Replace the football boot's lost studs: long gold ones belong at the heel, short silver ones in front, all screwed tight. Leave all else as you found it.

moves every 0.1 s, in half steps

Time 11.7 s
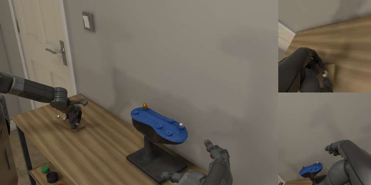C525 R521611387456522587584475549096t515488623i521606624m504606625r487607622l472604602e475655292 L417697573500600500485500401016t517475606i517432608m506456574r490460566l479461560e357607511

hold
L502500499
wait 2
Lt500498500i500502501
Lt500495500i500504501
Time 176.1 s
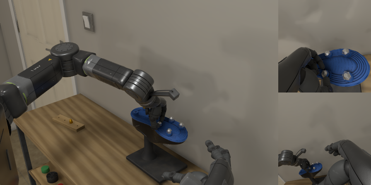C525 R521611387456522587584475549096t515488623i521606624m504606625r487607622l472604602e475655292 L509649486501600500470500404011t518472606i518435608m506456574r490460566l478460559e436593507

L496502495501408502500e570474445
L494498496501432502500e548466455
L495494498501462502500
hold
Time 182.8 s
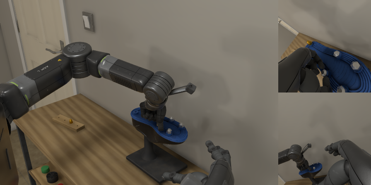C525 R521612387456522587584475549096t515488623i521606624m504606625r487607622l472604602e475655292 L508649485501600500521500402011t517471606i517434608m507457574r490460566l479461559e446591499

hold
hold
hold
L499500498500502500500t501497500i501504500e499492498
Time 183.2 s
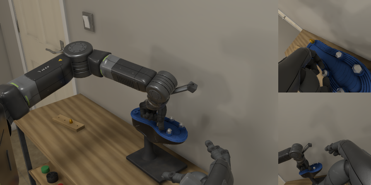C525 R521611387456522587584475549096t515488623i521606624m504606625r487607622l472604602e475655292 L508649486500600500525500403011t517471606i517434608m507457574r490460566l479461559e447590498

L499500498500504500500t501495500i501505500e497488499
L497498499500506500500t500497500i500501500e499490498
L498498501500506500500t500498499i500502499m500500499r500500499
L496498501500508500500t500495497i500504497m500500497r500500497l500500498
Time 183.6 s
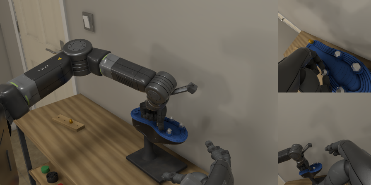C525 R521612387456522587584475549096t515488623i521606624m504606625r487607622l472604602e475655292 L508649485500600500522500402006t518468606i518437608m507457574r490460566l479461559e446589498

L496498501500516500500t501492496i502508496l501500497
L497498503500552500500i501506497m500500497r500500497
L499498504500590500500t501491497i501507498m500500497r500500497l501499497
L499498504499614498500m500500497r500500497e418498555
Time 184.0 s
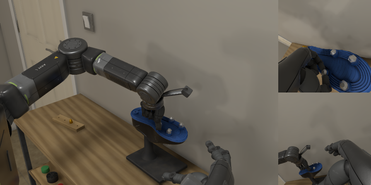C525 R521611387456522587584475549096t515488623i521606624m504606625r487607622l472604602e475655292 L508649485500600500489500401004t518467606i518440606m507456570r491460562l479461556e440588503

L499498504500620500500t501491496i501507497m500500497r500500497l500500498
L501500504500620500500t501492496m500500497r500500497l500500498
L501500504500620500500t500493496i501505497m500500497l500500498e407520544
L501500502499612498500t500494497i501504498m500500497r499499498l500499498
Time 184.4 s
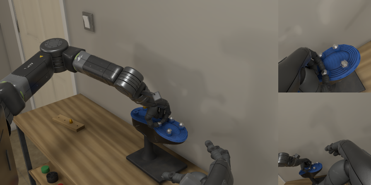C525 R521611387456522587584475549096t515488623i521606624m504606625r487607622l472604602e475655292 L509649486499600500420500440004t518467606i518440607m507456566r491460559l479460553e422590513

L502500499499606498500t500495498m500500497l500499498
L502500499499598498500m500499498r500499498
L502498499499590498500r500499499l500499499
L501498497499584498500m500499499l500499499
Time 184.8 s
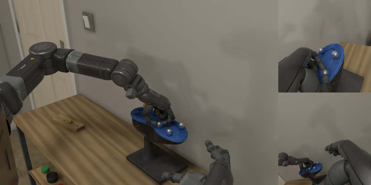C525 R521611387456522587584475549096t515488623i521606624m504606625r487607622l472604602e475655292 L509649486500600501400500505004t518466606i518440607m507456563r490459557l478459552e412594517

L501498497500582500500
L501498497500582500500r500498499
L501498496500584500500e531534493
L501498496500592500500e553546487
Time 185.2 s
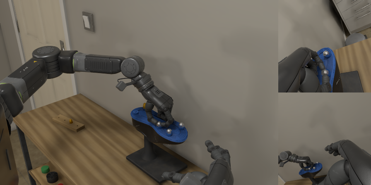C525 R521611387456522587584475549096t515488623i521606624m504606625r487607622l472604602e475655292 L510649486500600501418499558004t518466606i518440607m507455563r490457556l478458551e416599516

L499498496500604500500
L499498496499600498500
L498498494499586498500t500496498
L498498494500556500500
